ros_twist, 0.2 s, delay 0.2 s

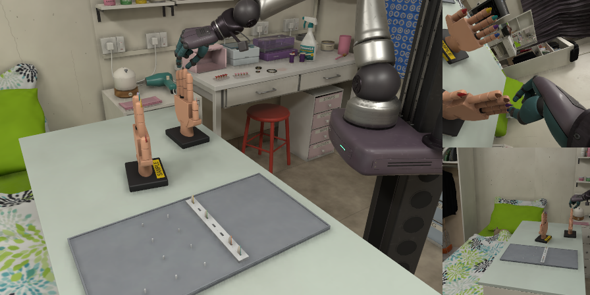R 581 -171 245, 44 -37 -82, 86 43 26, 4, tips 15 33 124, 16 61 125, 7 43 74, -10 40 66, -22 39 59. Base. Camera 503 921 528, -3 -89 -46, -100 3 0

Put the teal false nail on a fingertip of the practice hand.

twist: {linear: {x: -0.051, y: 0.221, z: 0.016}, angular: {x: 0.12, y: 0.11, z: 0.06}}
gripper: {position: 0.004}
thumb: {thumb_x: 0.000, thumb_y: 0.000, thumb_z: 0.000}
index: {index_x: 0.000, index_y: 0.000, index_z: 0.000}
middle: {middle_x: 0.000, middle_y: 0.000, middle_z: 0.000}
ring: {ring_x: 0.000, ring_y: 0.000, ring_z: 0.000}
little: {little_x: 0.000, little_y: 0.000, little_z: 0.000}
cmd_vel: {linear: {x: 0.000, y: 0.000}, angular: {z: 0.00}}
